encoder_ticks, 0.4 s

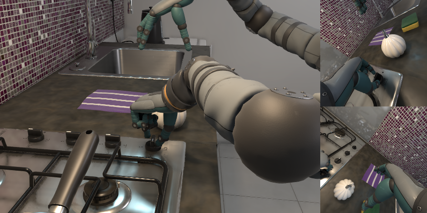R joints 107 56 -68 101 -100 97 -138, 468 -233 196, 0 0 -100, 100 0 0, 96, tips 15 -12 123, 21 106 124, 4 106 125, -13 107 122, -28 104 102. L joints 99 29 -97 109 60 -51 54, 469 -48 33, 14 -11 -98, -75 64 -18, 11, tips 17 -30 124, 15 -66 125, 7 -45 64, -10 -42 56, -22 -41 52. Torso joints 661. Camera 382 555 353, 11 -92 -38, -99 -13 1
3270,2691,1274,3194,915,3153,473,96,15,-12,123,21,106,124,4,106,125,-13,107,122,-28,104,102,3180,2378,941,3291,2730,1465,2662,11,17,-30,124,15,-66,125,7,-45,64,-10,-42,56,-22,-41,52,661

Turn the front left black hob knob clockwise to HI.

3270,2692,1274,3194,915,3154,473,96,15,-12,123,21,106,124,4,106,125,-13,107,122,-28,104,102,3185,2378,944,3291,2739,1462,2659,20,16,-23,125,15,-70,125,7,-45,72,-10,-41,61,-21,-39,56,661
